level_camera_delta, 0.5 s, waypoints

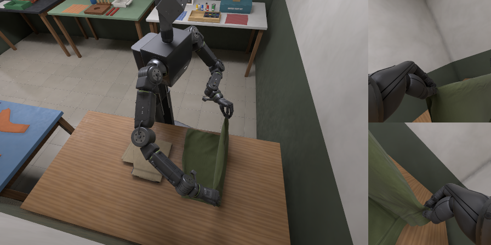R 120 893 164, 30 95 -8, 92 -31 -24, 0, tips 12 29 104, 19 40 105, 4 40 106, -11 38 102, -23 40 92. L 222 777 572, 20 64 -74, -58 68 44, 0, tips 12 -30 105, 17 -41 105, 3 -40 106, -11 -38 103, -23 -40 92. Base. Camera 1045, -3 82 57, 100 4 0

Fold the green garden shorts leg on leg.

R475526507t502520492i497489494m500493496r500500500l500501500 L458537511506499506500t502489497i499508497m500503498r500500500l500500500 B500500500
